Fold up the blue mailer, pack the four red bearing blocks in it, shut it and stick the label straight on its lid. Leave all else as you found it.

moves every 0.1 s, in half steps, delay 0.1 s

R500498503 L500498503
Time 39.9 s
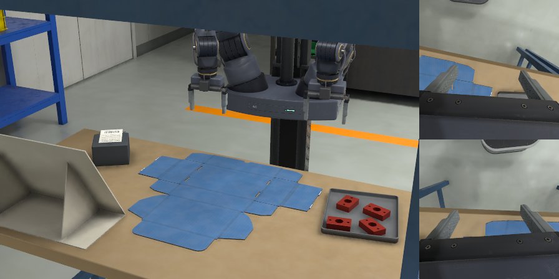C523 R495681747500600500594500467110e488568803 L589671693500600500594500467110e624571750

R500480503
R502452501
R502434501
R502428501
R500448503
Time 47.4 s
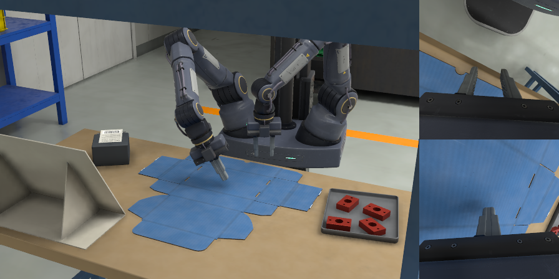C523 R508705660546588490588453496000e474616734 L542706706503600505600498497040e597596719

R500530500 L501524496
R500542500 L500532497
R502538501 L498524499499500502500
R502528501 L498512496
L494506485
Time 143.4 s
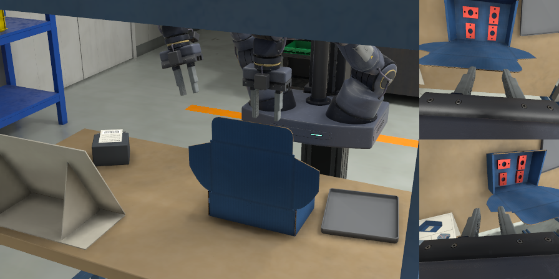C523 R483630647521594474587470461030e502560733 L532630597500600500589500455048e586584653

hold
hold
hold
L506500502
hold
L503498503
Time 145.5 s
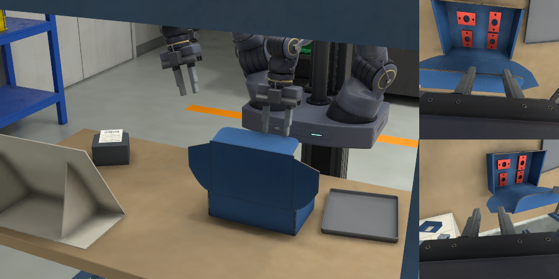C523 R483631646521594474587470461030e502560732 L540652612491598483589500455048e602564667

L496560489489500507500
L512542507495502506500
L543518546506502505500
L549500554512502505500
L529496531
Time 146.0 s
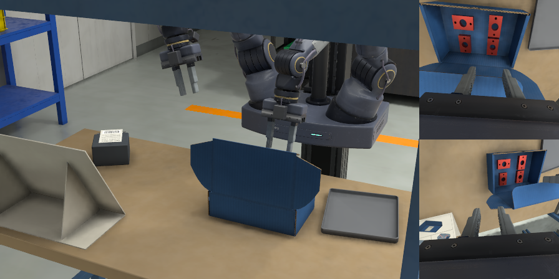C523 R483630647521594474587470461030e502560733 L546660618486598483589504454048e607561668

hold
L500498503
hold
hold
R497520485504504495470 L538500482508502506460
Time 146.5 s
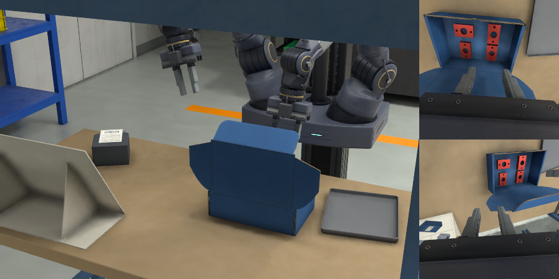C523 R483630647521594474587470461030e502560733 L547660619486598484589505454048e608561669

R493544468506508492500 L572504463515504513460
R495560459508508494500 L589506449519504515460
R494560464507506495500 L586504449519504515460
R493562468504504495500 L574502439518502512472
R491562470504504495500 L558504426518502510500
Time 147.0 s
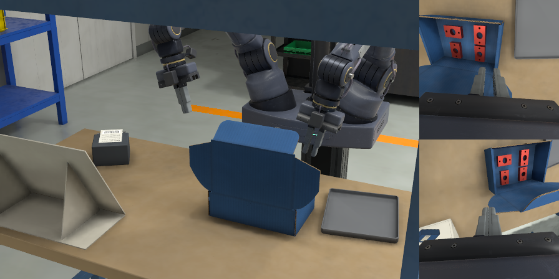C523 R481645637525594478583467454000e497568719 L566661606474597500586523454000e625564658

R491564467504504495500 L546504416518500507500
R492562465504504495500 L534504414518496507500
R491560467504506495500 L513504412515488504500
R491556470504506495500 L494506412513482503500
R495534481 L489504444507486501500
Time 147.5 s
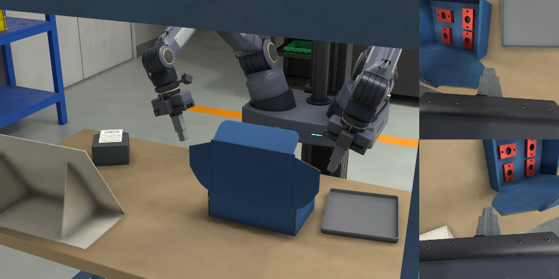C523 R478662628529594481579465449000e493580706 L572663582469594512587534464000e623581642

R499510494
hold
hold
hold
L500500500
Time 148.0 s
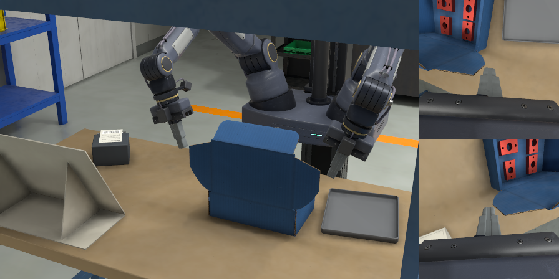C523 R478663627529594481579465449000e493581705 L572663580468594512588534466000e622582640

L500500500
L498498499
hold
hold
L500500503
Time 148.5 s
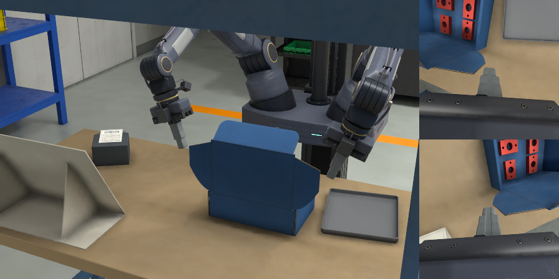C523 R478663627529594481579465449000e493581705 L571663579468594512588534466000e621583640

hold
R505498494 L493498502
R509498479 L479498501
R513500477 L472500503
R517500488 L481500510
R521498509 L495498522500500503500
R524496525498500499500 L505496535
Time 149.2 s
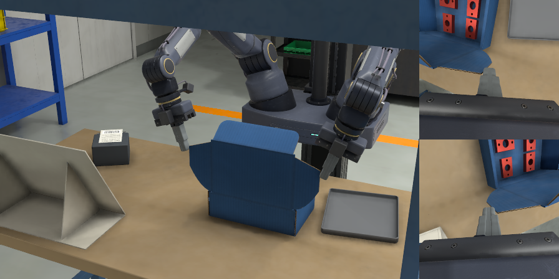C523 R481663623529594481579466449000e494582703 L567664580469594512588534467000e620583640

R534498534495496493500 L505498548504502508500
R544498534493492486500 L500498557506506515500
R555498527490488481500 L487500559508510519500
R565498515489484478500 L473498561509516523500
R569502498489486478500 L455502554511516522500
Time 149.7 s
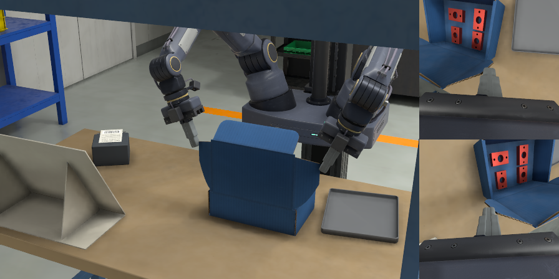C523 R490663631538590478578456456000e492577711 L567664592460590517582544464000e627578644

R576504480488492477500 L439504548512508523500
R554502482491498482500 L452504533509502518500
R506500499 L495500506
R470498514499500502500 L529498487498500499500
R459498518502500504500 L541498479498500496500
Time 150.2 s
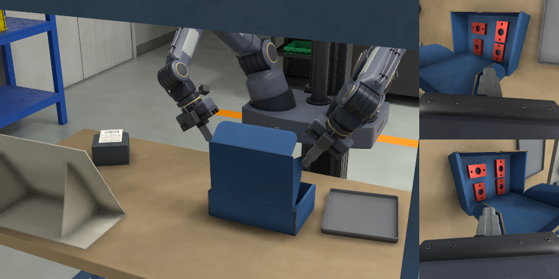C523 R500664629551583475574444463000e490579711 L560664599449583525574556463000e629579642

R452498515 L540496471
R440498507 L540498455
R453498482 L512498451498500499500
R489496450499500502500 L465496461
R516496446 L448494478
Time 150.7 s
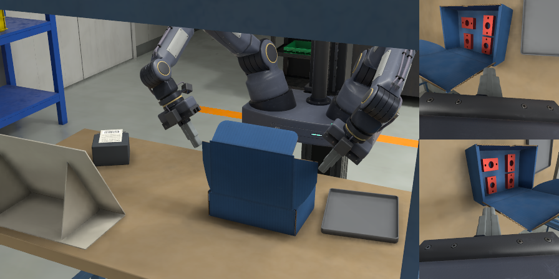C523 R488664628549584476574445462000e487584708 L566664588451584524575554462000e627585638

R513496472 L469496493
R504496495
hold
hold
hold
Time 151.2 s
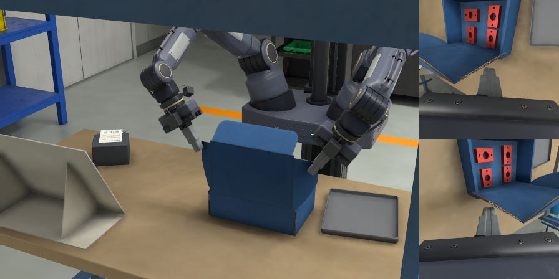C523 R490663622549584475575445462000e488586705 L561663587451584524575554462000e624586637

hold
L502498504
hold
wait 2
R517498504 L493498515
R533498507 L481496529
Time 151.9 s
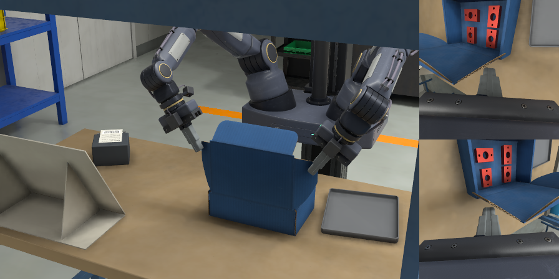C523 R490663622549584475575445462000e489585705 L561663587451584524575554462000e625586638

R544496500498502496500 L471496535502502504500
R547500500498502493500 L468500539505502507500
R546510523 L491512549503500505500
R542524553 L518526566
R535538568502498507500 L532538571
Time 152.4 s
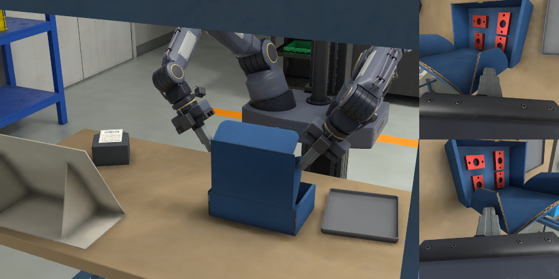C523 R501665625551582474573443462000e490580709 L556665597449582526573557463000e627581641

R533550564507498516500 L531550567
R529560555514500524500 L527562556
R526566547517500530500 L523570548
R519574539519500534500 L518576538
R514572530516500534500 L514574530
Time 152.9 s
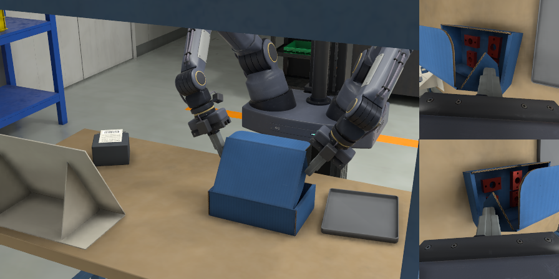C523 R508679640534592483582462458000e498574708 L564680612449582526573557463000e633581641

R510554526511500530500 L509550518
R507530524507498524500 L504518508
R505516525503500521500
R502516523503500521500
R500518516
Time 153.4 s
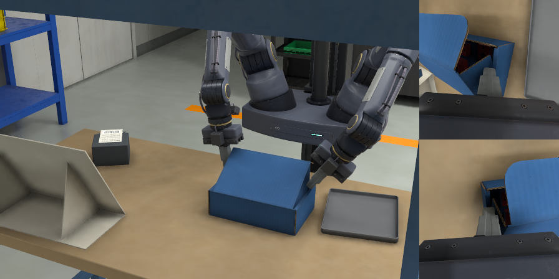C523 R510689646511599490588486455000e511571702 L565688615449582526573557463000e633583639

R499520507
R499514504
hold
hold
L525464498490520497540
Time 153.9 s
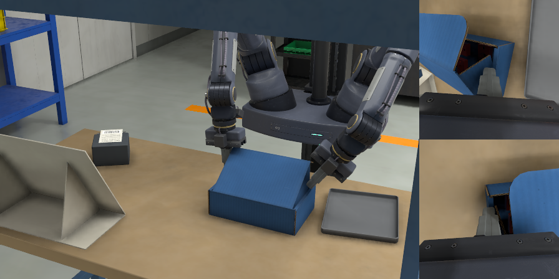C523 R510692647508599490589489456000e512572701 L565688615449582526573557463000e633584639

L549430494478540492540
L545420498469552490540
L525434510468556489540
L514440514465558489540
L509444518465560489540
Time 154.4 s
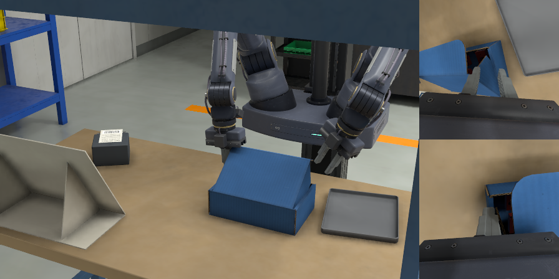C523 R510692647508599490589489456000e511572701 L574671615467592522550537422046e635571651

L492456525466558488539
L472470534466558488500
L461476538465558489500
L458480538465558489500
L447488539466558488500
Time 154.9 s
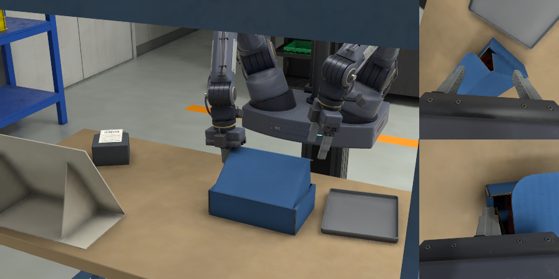C523 R510692647508599490589489456000e511572701 L567662623484599504503504400085e630563660

L435498545466560488500
L429504545466558488500
L430506544468554489500
R500508503500500503500 L454504527479534493500
L487500510493512499500
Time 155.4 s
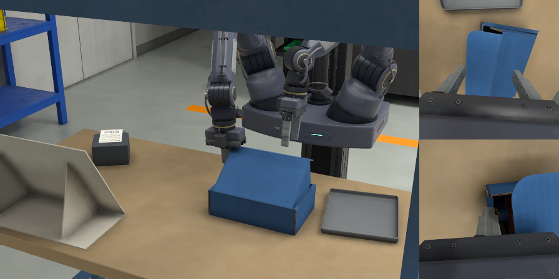C523 R510692647508599490589489456000e512572701 L551663633491598482456480412085e618561664

hold
L502498501
L499502502
L498514496
L496528489
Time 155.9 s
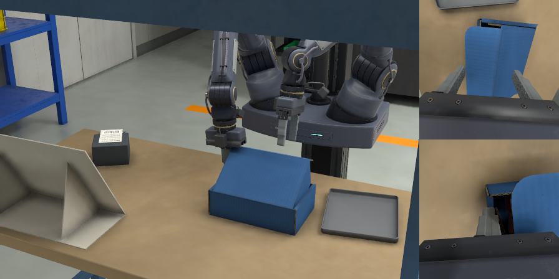C523 R510692647507599490589489456000e512572701 L551664633490598481455479413085e617562664

L493536486
L493536486
L493532484
L491526480
L489524478
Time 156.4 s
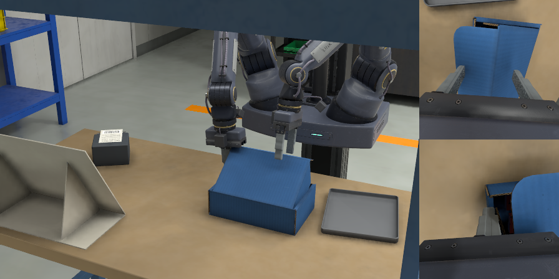C523 R510692647507599490589489456000e512572701 L548673629491598482455479413086e611566659

L486526476
L484530472
L484532469
L489534478
L496532492
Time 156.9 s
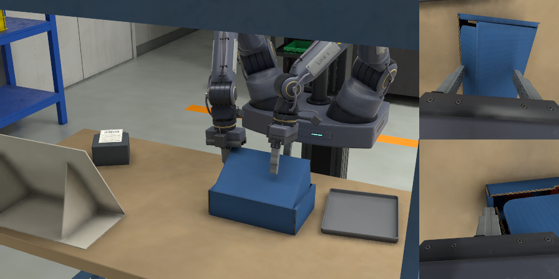C523 R510692647507599490589489456000e512572701 L545681622491598482455480413086e605572653

L502532501
L505530509500500500500
L510522519514500493500
L514518524527500486497
L512516520535500482500
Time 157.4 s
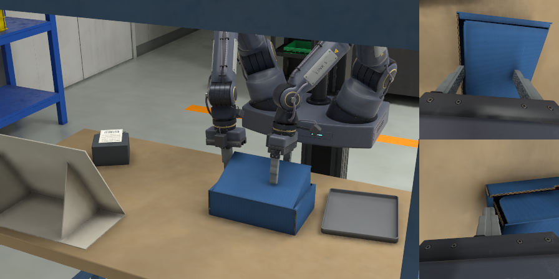C523 R510692647507599490589489456000e512572701 L546687624494599489455488412087e604576650

L509520515538500479500
L504524511535500482500
L504524508529500487500
L504520508520502491500
L504510508
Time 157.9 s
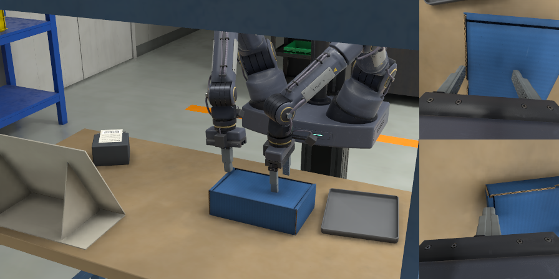C523 R510692647507599490589489456000e512572701 L546691625506599513455514412083e602587642

hold
hold
R500484503 L504486508505500497503
R494462508500502500500 L509462505505496497503
R467456537494508495500 L531452487506476502500
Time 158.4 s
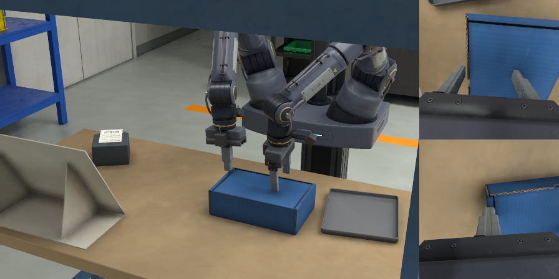C523 R509688647507599491589489455000e512570704 L547687625507599515456517412086e603586643

R439468571489516491500 L555458468505454507500
R420478587488520490500 L567466457505440507500
R420480587486520491500 L564470457505440507500
R419482589486520489500 L563470456505440507500
R419484589486520489500 L561470457504440508500
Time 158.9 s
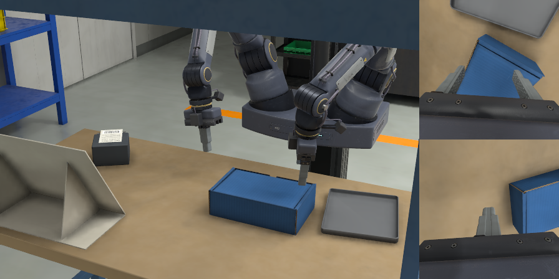C523 R491682668513597478579476443000e498563728 L562678614492598519502519402086e619579644

R416486589486522489500 L560472459504440508500
R419488586486522489500 L553474461505442507500
R416490589486522489500 L550476461505440507500
R415492588485522490500 L546478466504440508500
R413492589485522490500 L545482467502438507500
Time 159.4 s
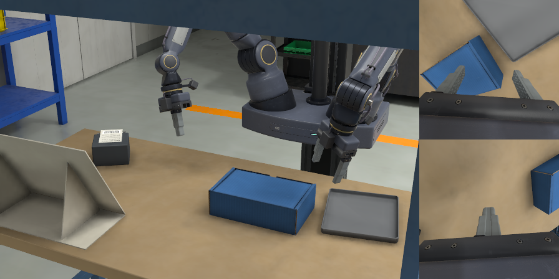C523 R468679691517591462563460433000e491563750 L576671604476596514552525418086e632574648

R417494588486522489500 L538486469504440508500
R417496585486524489500 L533490473504442508500
R415500588485524487500 L529494477505444507500
R415502588485524487500 L517496488502464504500
R413502587485524487500
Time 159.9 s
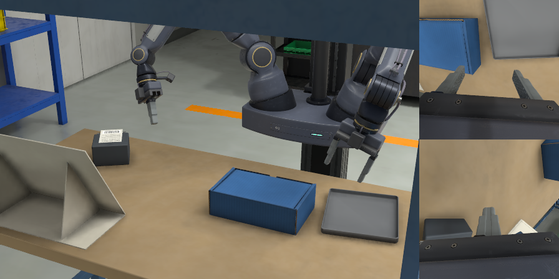C523 R446678714517582446542444429000e484569760 L584669597466594503583531453086e637570652

R413504584485524487500
R413506584483526489500
R411508582482526488500
R410508584482528488500
R411512580483528486500
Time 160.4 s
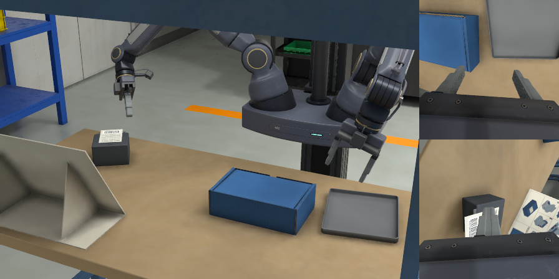C523 R422680736511571430518430431000e471584769 L584669597466594502583531453086e637570652

R416512573483526486500
R445508548488518493500
hold
hold
R504496498
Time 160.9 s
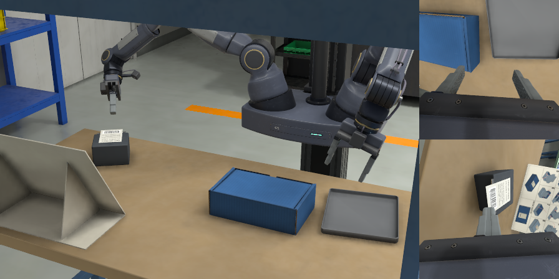C523 R410682747506564424505423436000e466596775 L584669597466594502583531453086e637570652

hold
hold
R500522482500498500530
R498542462500496500500
R500544456
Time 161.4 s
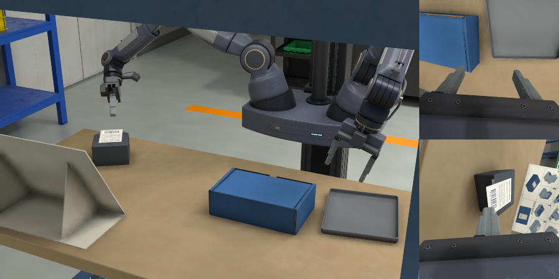C523 R409686743508564424506423436000e464599773 L584669597466594502583531453086e637570652

R503532461
R508518462
R506508464
R505502478
hold
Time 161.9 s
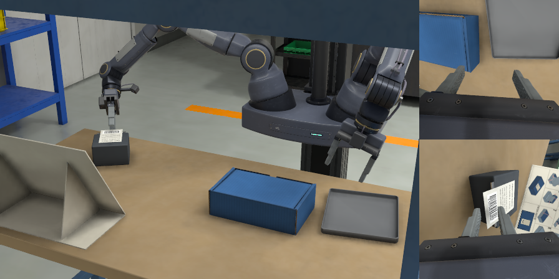C523 R410692733508564424506423436030e463601770 L584669597466594502583531453086e637570652

hold
hold
hold
R502486491500500500470
R503478487
R503482490
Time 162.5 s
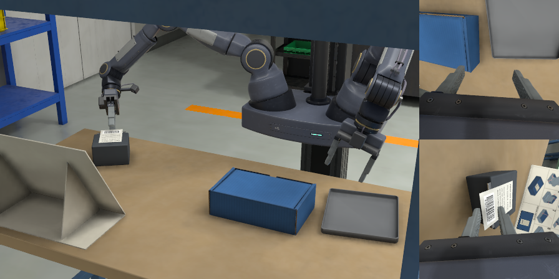C523 R410689732508564424506423436030e463599769 L584669597466594502583531453086e637570652

hold
hold
hold
R502498501
hold
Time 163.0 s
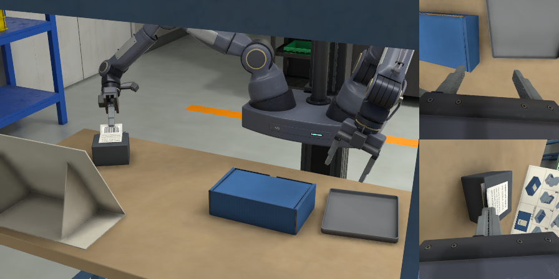C523 R410689731508564424506423436000e463598769 L584669597466594502583531453086e637570652

hold
hold
R502482494
R505464488
R503454484
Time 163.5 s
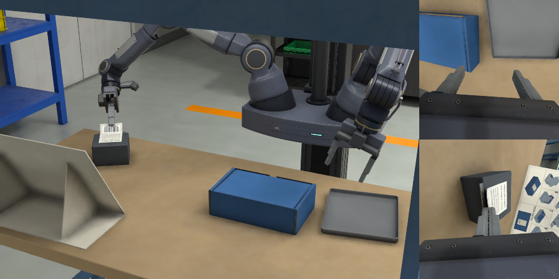C523 R410685730508564424506423436000e465596768 L584669597466594502583531453086e637570652

R504460485
R503462490
R504460493
R504458495
R503456503
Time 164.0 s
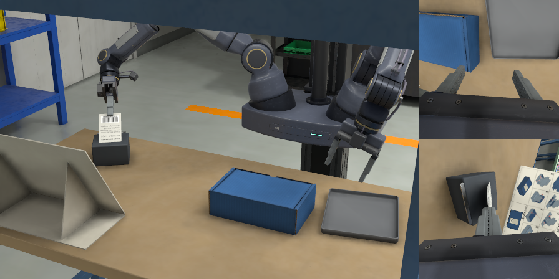C523 R411675727508564424506423436000e468589767 L584669597466594502583531453086e637570652

R502454507
R507456501
R540460471500506500500
R576464436500510500500
R599466418500512500500
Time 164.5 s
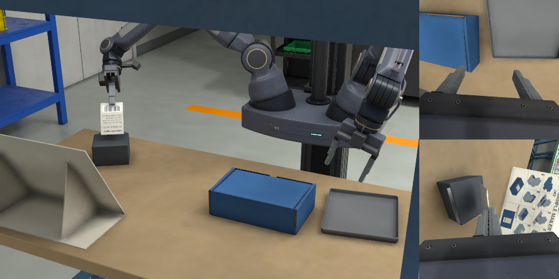C523 R418665721505564424504423436000e476577765 L584669597466594502583531453086e637570652

R600472419500514500500
R599478421500514500500 L502498501
R600480419500512500500
R600482419500512500500
R600486422500512500500
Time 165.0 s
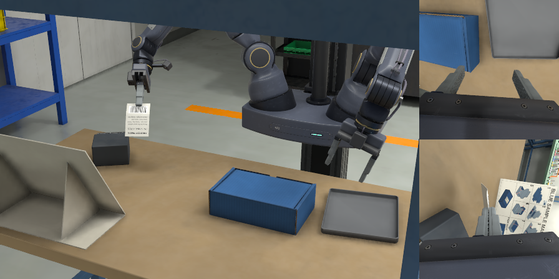C523 R444659699495564424496424436000e494562763 L584669597466594502583531453086e637570652

R603488419500510500500
R600490419500510500500
R592492426500510500500
R586496433500510500500
R574498442498508499500
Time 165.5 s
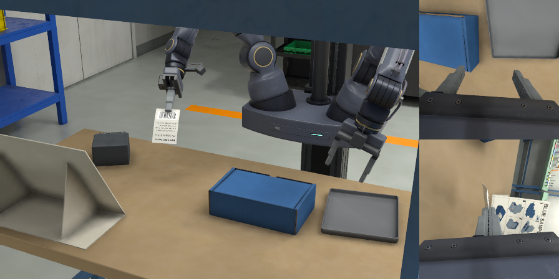C523 R469657679487565425490424436000e503557762 L584669597466594502583531453086e637570652

R562498453498508499500
R553500461e500496474
R552500462500506500500e504494464
R545498464500506500500e508494462
R537500471500506500500
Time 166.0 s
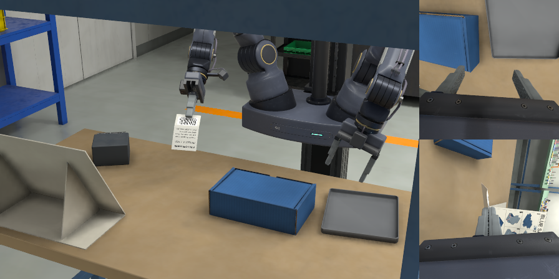C523 R483657667483565426486424437000e504556756 L584669597466594502583531453086e637570652

R529500477
R527500480
R525500482500504500500
R527500480
R529500477500504500500
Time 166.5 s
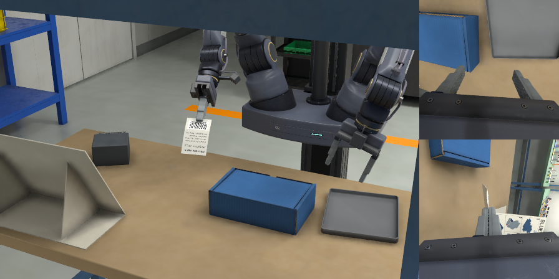C523 R490658661481565426484424437000e508554747 L584669597466594502583531453086e637570652

R531500479
R536500472500504500500
R544502466500506500500
R550502461499506502500
R552502460499506502500
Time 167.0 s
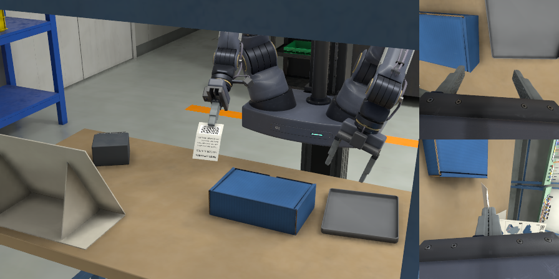C523 R500659653478565427481424438000e529552730 L584669597466594502583531453086e637570652

R566506448499508502500
R584512432500512500500
R599516421499512502500
R600518419497514500500
R595524423498514499500
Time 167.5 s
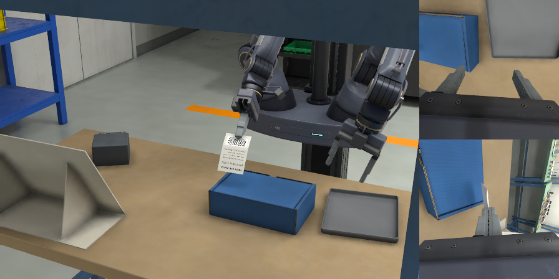C523 R522662634470564430476423441000e573566715 L584669597466594502583531453086e637570652

R589528426500514497500
R558520455500510500500
hold
R500498503
hold
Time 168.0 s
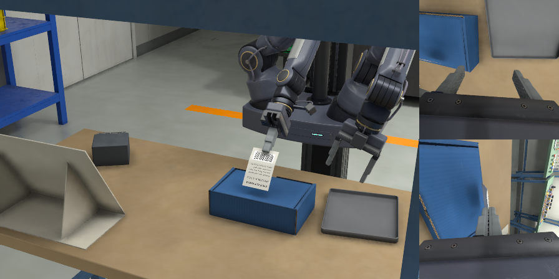C523 R535666624465564432471423443000e587576713 L584669597466594502583531453086e637570652

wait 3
R497498503
hold
R497498503
hold
hold
R499528504
